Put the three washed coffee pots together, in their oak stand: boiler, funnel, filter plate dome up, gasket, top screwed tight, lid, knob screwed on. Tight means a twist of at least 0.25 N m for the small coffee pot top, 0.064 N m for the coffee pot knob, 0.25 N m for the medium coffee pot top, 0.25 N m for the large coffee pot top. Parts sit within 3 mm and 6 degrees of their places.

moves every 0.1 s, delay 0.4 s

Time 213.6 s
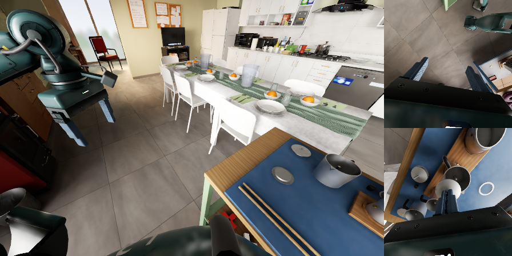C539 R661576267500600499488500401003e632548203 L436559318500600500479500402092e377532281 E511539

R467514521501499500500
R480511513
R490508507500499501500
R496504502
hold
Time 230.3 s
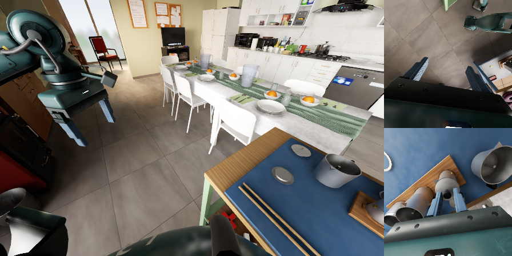C539 R650586284500600500471500596027e632527211 L436559318500600500479500402092e377532281 E511539

R500502499499545500500
R500503500499559500500
R500503500499561500500
R500504500499560500500e497487501
R500504500499560500500e497487502
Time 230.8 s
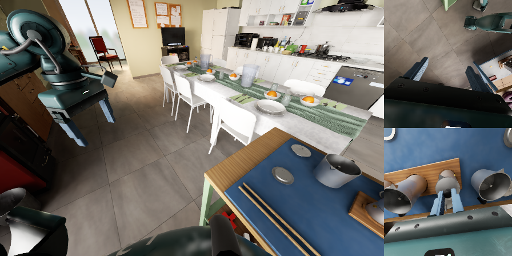C539 R650586284500600500450500587018e632529211 L436559318500600500479500402092e377532281 E511539

R500504500499561500500
R500504500499562500500
R500504500499561500500
R500504500499560500500
R500504500499561500500
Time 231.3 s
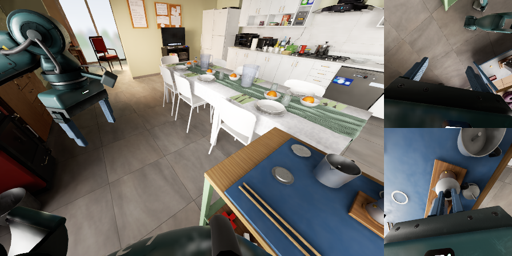C539 R650586284500600500564500577018e631522212 L436559318500600500479500402092e377532281 E511539

R500504500499562500500
R500504500499561501500
R500505500499561501500
R500505499499561500500
R500505499499561500500
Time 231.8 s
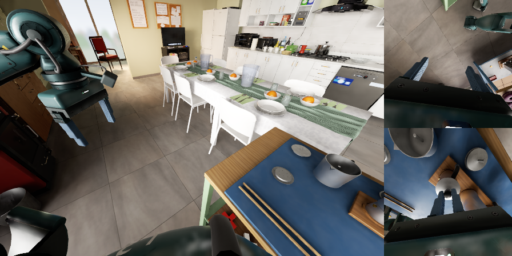C539 R650586284501600500597499476018e629515214 L436559318500600500479500402092e377532281 E511539

R501505499499560500500
R501505499498561500500
R501505499498561501500
R501505499499562501500
R501505499499561500500
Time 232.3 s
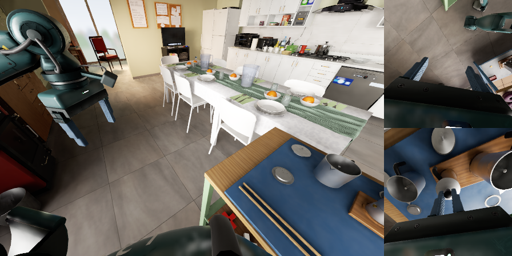C539 R650586284501600500532500405018e626508216 L436559318500600500479500402092e377532281 E511539

R500505498498561500500
R500505498498561500500
R501505498498561501500
R501505497498562501500
R500505497498558501500
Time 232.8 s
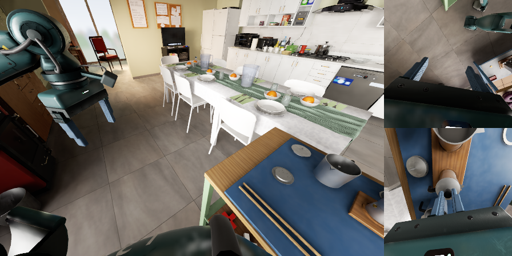C539 R650586284501600501430501429018e621499222 L436559318500600500479500402092e377532281 E511539

R500505498498536501500
hold
hold
R500505498499500500500
hold
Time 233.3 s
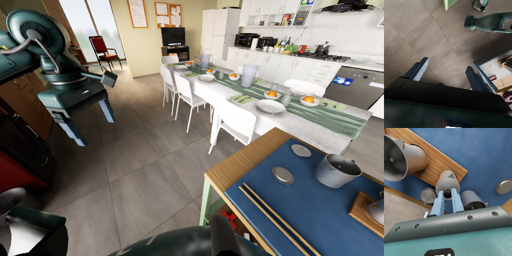C539 R650586284500600500404500529018e613490233 L436559318500600500479500402092e377532281 E511539

hold
R501501500500500500500
hold
hold
hold
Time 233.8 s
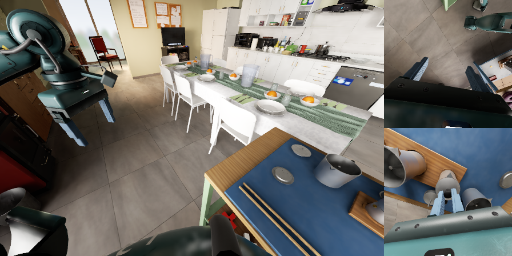C539 R650586285501600500405501531018e613490234 L436559318500600500479500402092e377532281 E511539

R500500500500500500500
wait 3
R500501500500496500510
R500502499500475501509
R500504498500453501500
R500503499501442500500
R499501500501440500500
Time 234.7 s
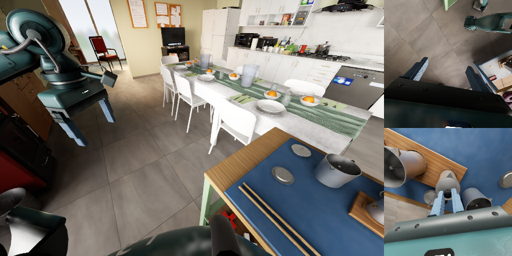C539 R650586285501600500405501530018e613490234 L436559318500600500479500402092e377532281 E511539

R500500501501440500500
R500500501501440500500
R500500500501440500500
R500500500501440500500
R500499500501441500500
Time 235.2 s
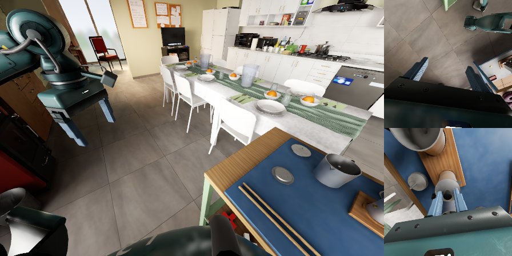C539 R650587284500600499422500437027e620497225 L436559318500600500479500402092e377532281 E511539

R500499500501441501500
R500500500501440500500
R500500501501441500500
R500500500501441500500
R500500500501440500500
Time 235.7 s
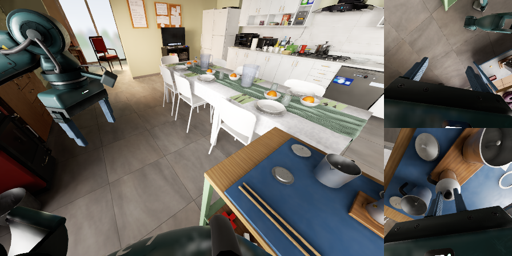C539 R650586284500600500510500401027e624504219 L436559318500600500479500402092e377532281 E511539

R500500500501440500500
R500500501501440500500
R500499501501441500500
R500500500500440500500
R500500500500440500500
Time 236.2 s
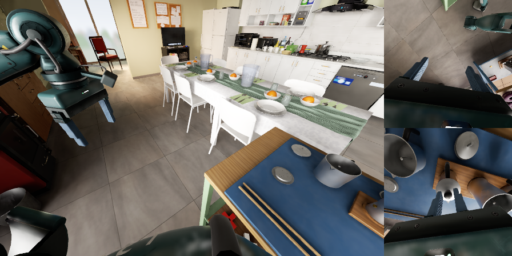C539 R650586284500600500593500464027e628514214 L436559318500600500479500402092e377532281 E511539

R500500500501440500500
R500499500501441500500
R500500500501440500500
R500500500500441500500
R500500500500441500500
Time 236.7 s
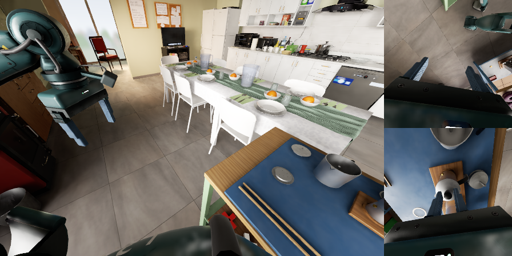C539 R650586284500600500568500573027e631523212 L436559318500600500479500402092e377532281 E511539

R500500500500440500500
R500499500501444500473
R500500500501461500500
hold
R500501499499517500500
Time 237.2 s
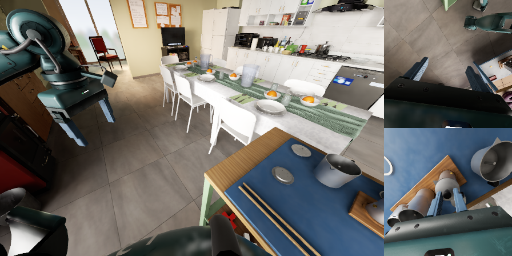C539 R650586284500600500476500597027e632527211 L436559318500600500479500402092e377532281 E511539

R500502500499545500500
R500503500499558500500
R500504500499562500500
R500504500499562501500
R500504500499561501500
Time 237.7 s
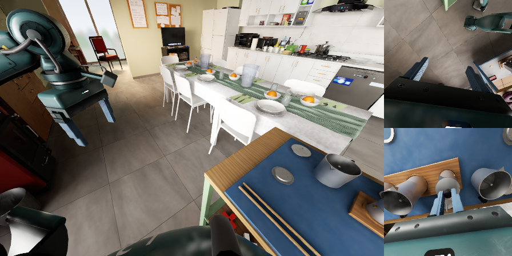C539 R650586284500600500462500592018e632528211 L436559318500600500479500402092e377532281 E511539

R500504500499561500500
R500504500499561500500
R500504500499562500500e496486502
R500504500499561500500e496485503
R500504500499562500500e496486504
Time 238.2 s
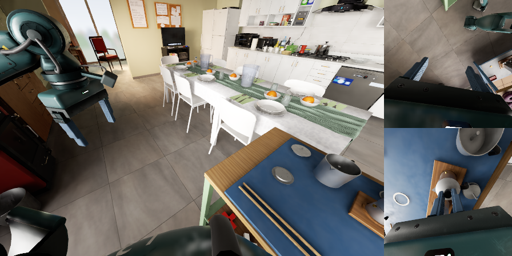C539 R650586284500600500557500582018e632524212 L436559318500600500479500402092e377532281 E511539

R500504500499561500500e496487504
R500505499499561501500e495486505
R500505499499561501500e495486506
R501505500499562500500
R501505500499561500500
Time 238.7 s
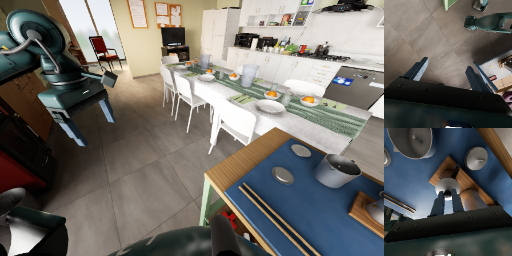C539 R650586284501600500599499484018e630517213 L436559318500600500479500402092e377532281 E511539

R501505499499561500500
R501505499498561500500
R501505499498561500500
R501505499498561500500
R501505498499562500500
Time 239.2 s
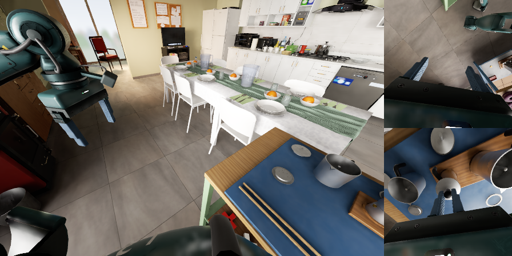C539 R650586284501600501519500402018e626507217 L436559318500600500479500402092e377532281 E511539

R501505498499561501500
R501505498498561501500
R501505498498561501500
R500505498498562500500
R500505497498558500500
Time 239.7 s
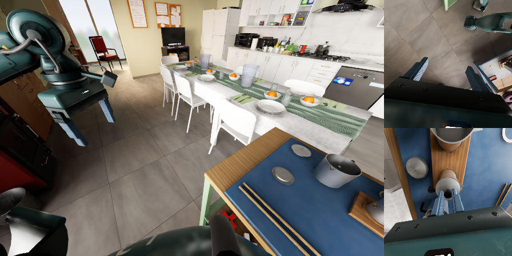C539 R650586284501600501427501432018e622500222 L436559318500600500479500402092e377532281 E511539

R501505497498537501500
R501505498499514501500
hold
hold
R501501500500500500500
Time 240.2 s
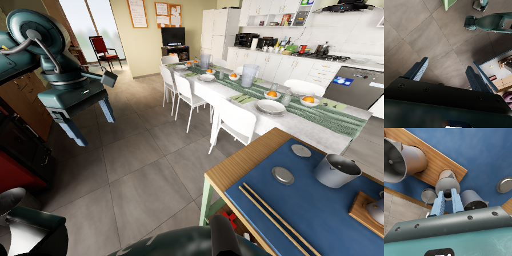C539 R650586284500600500405500532018e614491232 L436559318500600500479500402092e377532281 E511539

hold
hold
hold
R499503499499477500510
R499504498500454500509
R500503499501444501500
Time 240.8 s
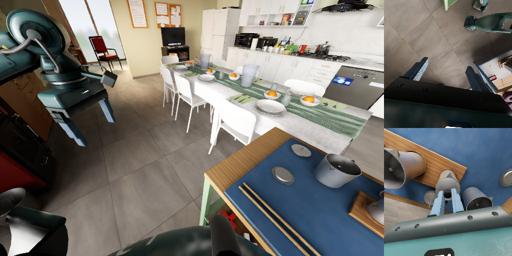C539 R650586285500600500406500534018e613490233 L436559318500600500479500402092e377532281 E511539

R500501500501445501500
R500500501501445500500
R500499501501444500500
R500499500501444500500
R500500500501444500500
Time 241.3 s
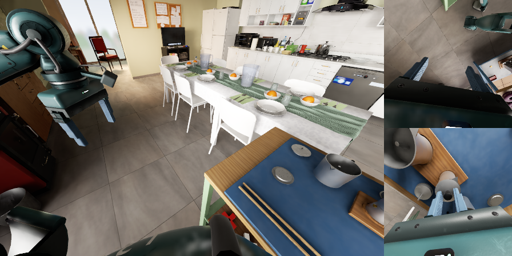C539 R650587284500600500402500482027e617494228 L436559318500600500479500402092e377532281 E511539

R500500501501444500500
R500500501501444500500
R500500500501444500500
R500499500501444500500
R500500500501444500500
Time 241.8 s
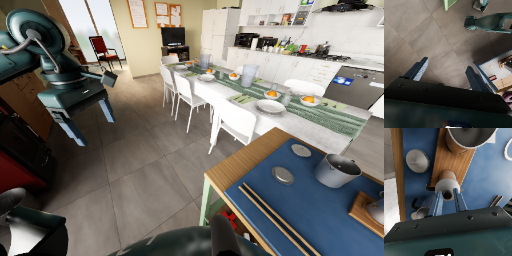C539 R650587284500600499473499404027e624504219 L436559318500600500479500402092e377532281 E511539

R500500500501444500500
R500500500501444500500
R500499500501444500500
R500500501500444500500
R500500501500445500500
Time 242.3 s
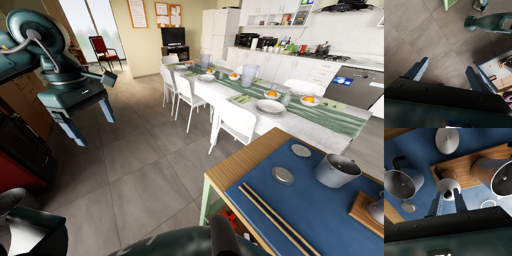C539 R650587284501600500561500421027e627511215 L436559318500600500479500402092e377532281 E511539

R500500500500445500500
R500499500501444500500
R500500500501443501500
R500500500501444500500
R500500500501445500500
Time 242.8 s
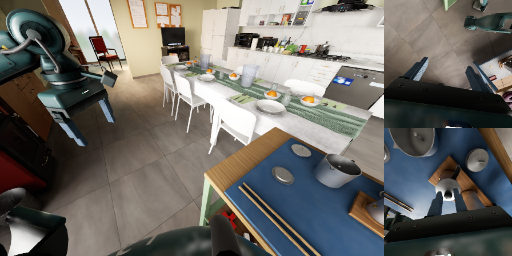C539 R650586284500600500598500521027e630520212 L436559318500600500479500402092e377532281 E511539

R500499500500447500473
R500500500500463500500
hold
R500502500500517500500
R500504500499545500500
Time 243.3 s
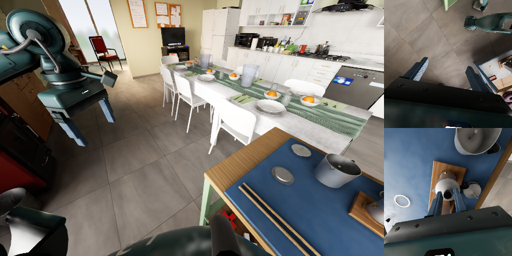C539 R650586284500600500533500594027e632526211 L436559318500600500479500402092e377532281 E511539

R500506500499557500500
R500507500499558500500
R500508500499558501500
R500508499499557501500
R500508499499557501500
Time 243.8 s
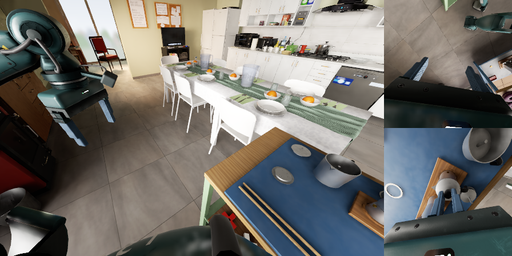C539 R650586284500600500549500587018e632524212 L436559318500600500479500402092e377532281 E511539

R500508499499557500500
R500508499498557501500
R499508499498557501500
R499508499499558501500e495485507
R499508499499558501500
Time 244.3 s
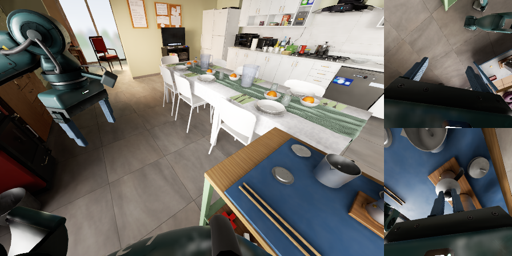C539 R650586284500600501599499512018e631520212 L436559318500600500479500402092e377532281 E511539

R499508499499558501500
R499508499498557501500
R499508499498557501500
R499508499499557501500
R499508499499558501500
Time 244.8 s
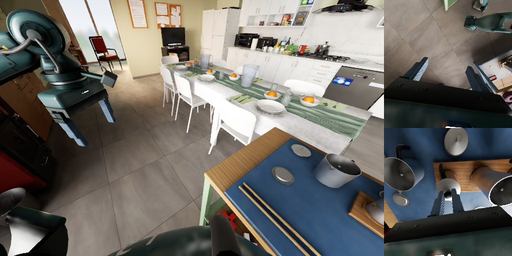C539 R650586284501600501561500421018e628512215 L436559318500600500479500402092e377532281 E511539

R499508499499558501500
R500508498498558501500
R500507498498558501500
R500506498498558500500
R500506498498558500500
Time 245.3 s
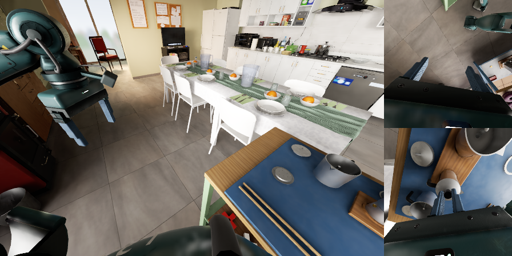C539 R650586285501600500455501411018e623502221 L436559318500600500479500402092e377532281 E511539

R500506498498558501500
R500506498499554501500
R500506499499535500500e494495510
Re500500504
R500506498499504501500
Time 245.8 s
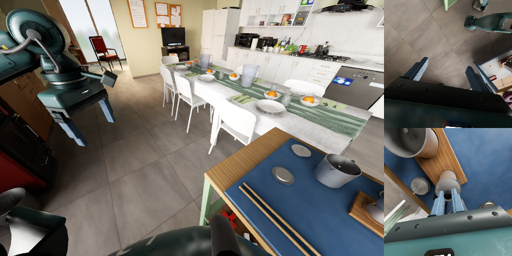C539 R650587284501600500402501483017e618495227 L436559318500600500479500402092e377532281 E511539

hold
R500505498
R500503499
R501500499
hold
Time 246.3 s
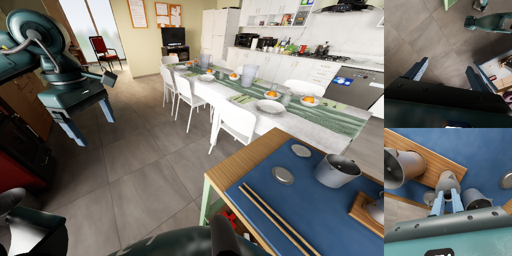C539 R650587285500600500405500533017e615492232 L436559318500600500479500402092e377532281 E511539

R500500499500500500513
hold
hold
hold
R500499500
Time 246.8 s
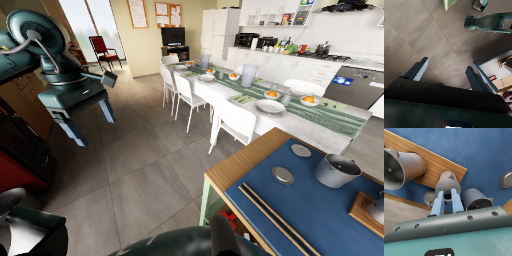C539 R650587284500600500406500533021e615492231 L436559318500600500479500402092e377532281 E511539

R500493500
R501486500
R504479502500497500500
R509477503500493500500
R518483507500486500500
R527493510501479500496
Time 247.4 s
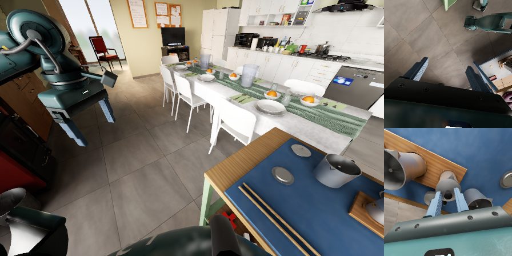C539 R650585284500600500406500533030e614491230 L436559318500600500479500402092e377532281 E511539

R534503512501473501500
R538510514500470500500
R539524515500468500500
R538535514501470499500
R532539510501475499500
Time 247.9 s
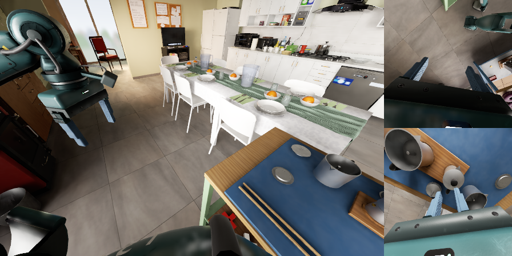C539 R657577287500600500401500514027e616493230 L436559318500600500479500402092e377532281 E511539

R524534508501481499500
R514524505501488499500
R507514503501494500500
R503506502
R501502501
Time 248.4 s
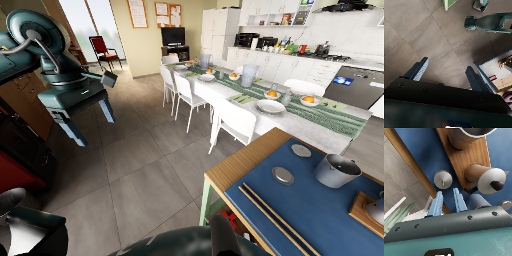C539 R676590293500600499407499462026e626513241 L436559318500600500479500402092e377532281 E511539

hold
hold
hold
hold
hold
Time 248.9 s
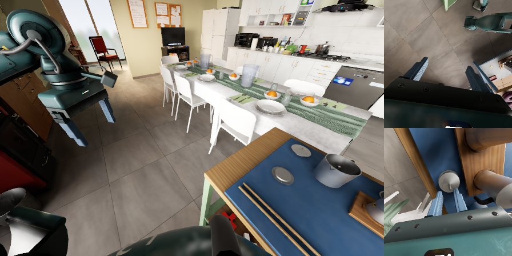C539 R680597295499600500413499451026e627520246 L436559318500600500479500402092e377532281 E511539

R498506500
R496513500500500499500
R496520499
R498520500
R500516500
R501511500
hold
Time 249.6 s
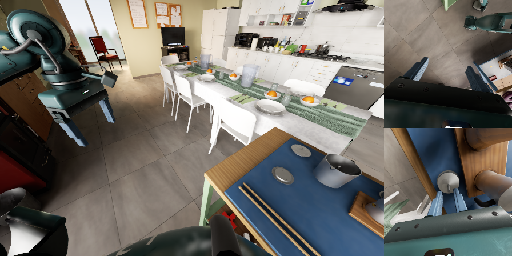C539 R679602295501600500413500452026e627521246 L436559318500600500479500402092e377532281 E511539

hold
hold
R499500499500500500474
hold
R500500500
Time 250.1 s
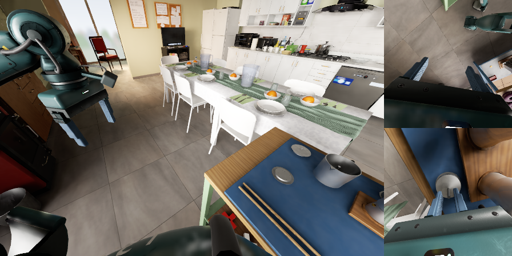C539 R679607295500600500412500452026e628524247 L436559318500600500479500402092e377532281 E511539

hold
hold
hold
hold
hold
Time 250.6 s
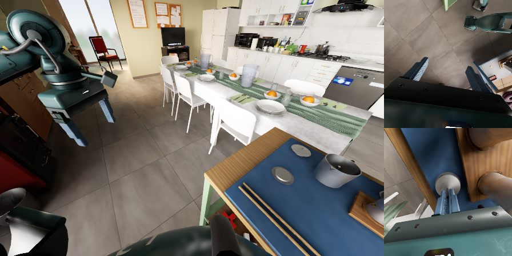C539 R679607294501600500412500452006e628523246 L436559318500600500479500402092e377532281 E511539

R500493500
R500483500
R499466501
R498452501500500501500
R494441501500500502500
R490439501500500503500
R485446502500500505500
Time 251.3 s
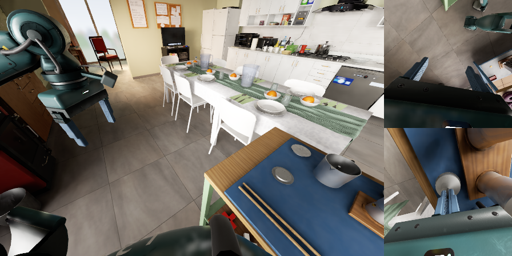C539 R679602294501600500412500452006e627522246 L436559318500600500479500402092e377532281 E511539

R479457502501499507500
R464465504502499511500
R449469506502500515500e496486483
R438477508503500518500
R432484509504500520500
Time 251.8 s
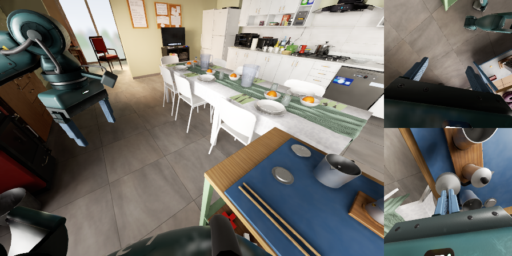C539 R673573295495600501412496452006e624509242 L436559318500600500479500402092e377532281 E511539

R429487508504500521500
R428488508503500522500
R428488509503500522500
R428487509504500522500
R429486508504500522500
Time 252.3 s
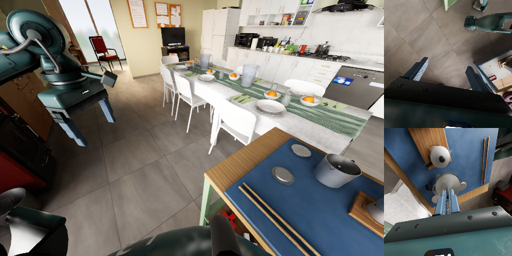C539 R640559300463593508418471451006e622502231 L436559318500600500479500402092e377532281 E511539

R429486508504500522500e507512490 L501500500500500499503
R429486509504500522500 L508499500499500495500
R430486509504501522500 L518496500498500490500
R430486508504501522500 L535493500496500480500
R431485508504501522500 L552490500494500470500
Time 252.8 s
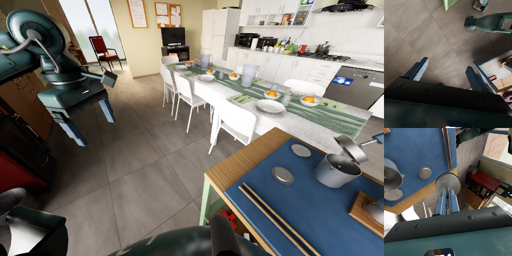C539 R606553304434574513432448448006e623503225 L436559318500600500479500402092e377532281 E511539

R432485508504501522500 L564486499493500462500
R434485508504501522500 L570482499492500457500
R433485508504501522500 L573479500491500455500e501510504
R436486509504501521500 L572478500491500455500e503511507
R446488508503501518500 L570477500492500455500e506515512
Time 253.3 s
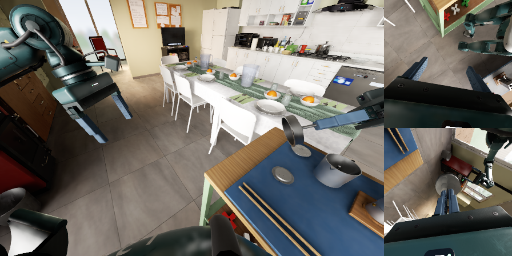C539 R569546309411542517456430443006e626507225 L453555318534594493479500402095e378533282 E511539

R457491506502501514500 L566476500492499456500e511521519
R473494504502501510500 L554479501493499463500e514522520
R485497502501501506500 L542484501494499471500
R494499501 L528489501496499480500
L515494501498499489500
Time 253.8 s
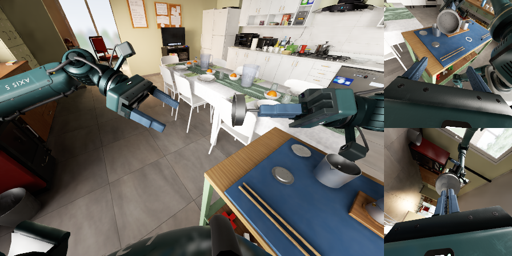C539 R536539313402508518482423438006e626513238 L491544317590539481479501402095e380539287 E511539

L505497500499500495500
hold
L500501500
hold
hold
